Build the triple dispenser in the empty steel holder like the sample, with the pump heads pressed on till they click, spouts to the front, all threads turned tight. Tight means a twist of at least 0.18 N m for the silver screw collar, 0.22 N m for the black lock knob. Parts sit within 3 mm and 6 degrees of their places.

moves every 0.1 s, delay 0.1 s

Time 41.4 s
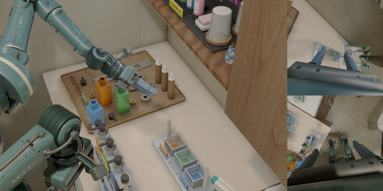C543 R463682364499600500461500408110e413638309 L507715483582554483532432434059e407648527

L483505542508485510500e480502501
L479507540510488512500e479507502
L477506536511491514500e480513503
L475507530511494516500e483518504
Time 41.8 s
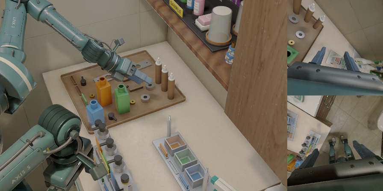C543 R463682364499600500461500408110e413638309 L499717500574567507554446435059e399649528

L473508521510498518500e486519504
L471510513508502520500e489519504
L469511505504506521500e489521504
L468510499501509520500e491520502
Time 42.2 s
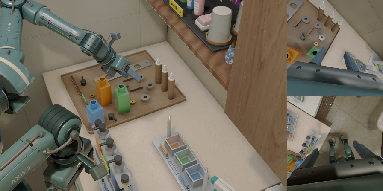C543 R463682364499600500461500408110e413638309 L488721508555582517566471431059e392657529

L469509494499511519500e492519502
L472506491499513517500e494519502
L478503491499514515500e499517502
L486499495502514511500e503517502
